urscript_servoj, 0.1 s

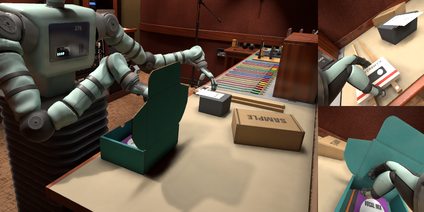R joints 42 16 -45 119 33 -116 117, 476 6 947, 31 30 -90, 94 -24 24, 35, tips 12 15 104, 18 63 105, 4 63 105. L joints 18 48 43 58 93 -103 -10, 409 628 850, -1 -26 -96, -100 4 0, 70, tips 13 1 105, 18 -81 105, 3 -82 105. Torso joints 254. Base. Camera 872 -694 1278, -46 81 -36, 86 50 4
servoj([0.7321, 0.2825, -0.7902, 2.0692, 0.5679, -2.0200, 2.0350]) # right
rq_move(143) # right
set_thumb([0.012, 0.015, 0.104]) # right
set_index([0.018, 0.063, 0.105]) # right
set_middle([0.004, 0.063, 0.105]) # right
servoj([0.3154, 0.8338, 0.7491, 1.0131, 1.6294, -1.8001, -0.1780]) # left
rq_move(34) # left
set_thumb([0.013, 0.001, 0.105]) # left
set_index([0.018, -0.081, 0.105]) # left
set_middle([0.003, -0.082, 0.105]) # left
set_torso([0.254])
set_base([0.000, 0.000, 0.0000])

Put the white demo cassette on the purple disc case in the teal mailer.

set_thumb([0.012, 0.016, 0.104]) # right
set_middle([0.004, 0.064, 0.105]) # right
rq_move(55) # left
set_thumb([0.013, -0.001, 0.105]) # left
set_index([0.018, -0.078, 0.105]) # left
set_middle([0.003, -0.077, 0.105]) # left
set_base([0.000, 0.000, 0.0002])
